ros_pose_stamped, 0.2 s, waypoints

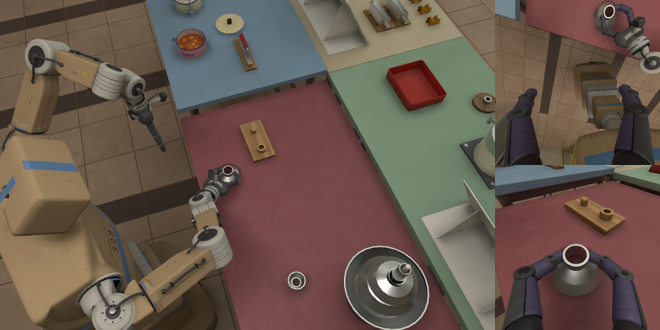R 555 52 798, 75 45 -49, 52 -85 0, 35, tips 0 -29 146, 0 23 146. L 374 188 1073, 2 0 -100, -3 -100 0, 126, tips 0 75 146, 0 -74 147. Base. Camera 207 -609 2153, 27 41 -87, 80 -60 -3
right_pose: {position: {x: 0.5553, y: 0.0520, z: 0.7976}, orientation: {x: -0.831, y: -0.232, z: -0.488, w: 0.137}}
right_gripper: {position: 0.0353}
right_thumb: {thumb_x: 0.0000, thumb_y: -0.0287, thumb_z: 0.1459}
right_index: {index_x: 0.0000, index_y: 0.0232, index_z: 0.1461}
left_pose: {position: {x: 0.3741, y: 0.1876, z: 1.0731}, orientation: {x: 1.000, y: -0.013, z: 0.011, w: 0.001}}
left_gripper: {position: 0.1261}
left_thumb: {thumb_x: 0.0000, thumb_y: 0.0746, thumb_z: 0.1460}
left_index: {index_x: 0.0000, index_y: -0.0741, index_z: 0.1465}
base: {forward: 0.0000, left: 0.0000, turn_left: 0.000}

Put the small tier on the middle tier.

right_pose: {position: {x: 0.5555, y: 0.0522, z: 0.8020}, orientation: {x: -0.830, y: -0.232, z: -0.488, w: 0.137}}
right_gripper: {position: 0.0192}
right_thumb: {thumb_x: 0.0000, thumb_y: -0.0056, thumb_z: 0.1369}
right_index: {index_x: 0.0000, index_y: -0.0111, index_z: 0.1297}
left_pose: {position: {x: 0.3741, y: 0.1877, z: 1.0731}, orientation: {x: 1.000, y: -0.013, z: 0.011, w: 0.001}}
base: {forward: -0.0001, left: -0.0001, turn_left: 0.000}
